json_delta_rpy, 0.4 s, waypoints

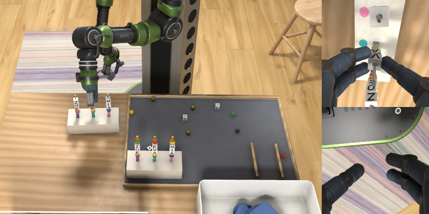R 73 -199 505, 0 0 -100, 100 0 0, 27, tips 0 -23 145, 12 22 147, -12 22 147. L 553 182 941, 0 0 -100, 74 67 0, 11, tips 0 14 145, 12 -14 147, -12 -14 147. Base. Camera 1283 1043 2102, -54 -42 -73, -63 78 2

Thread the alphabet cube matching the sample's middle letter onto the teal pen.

{"right": {"position": {"x": 0.1, "y": -0.3, "z": -0.1}, "rotation": {"roll": 0.1, "pitch": 0.1, "yaw": 0.0}, "thumb": {"thumb_x": 0.0, "thumb_y": -0.3, "thumb_z": 0.1}, "index": {"index_x": 0.0, "index_y": -0.4, "index_z": 0.4}, "middle": {"middle_x": 0.0, "middle_y": -0.4, "middle_z": 0.4}}, "left": {"position": {"x": -0.1, "y": 0.3, "z": -0.5}, "rotation": {"roll": 0.0, "pitch": 0.1, "yaw": 6.4}, "grip": 0.00, "thumb": {"thumb_x": 0.0, "thumb_y": -5.4, "thumb_z": -1.8}, "index": {"index_x": 0.0, "index_y": 4.7, "index_z": -1.8}, "middle": {"middle_x": 0.0, "middle_y": 3.1, "middle_z": -2.1}}, "base": {"forward": 0.1, "left": 0.5, "turn_left": 0.0}}
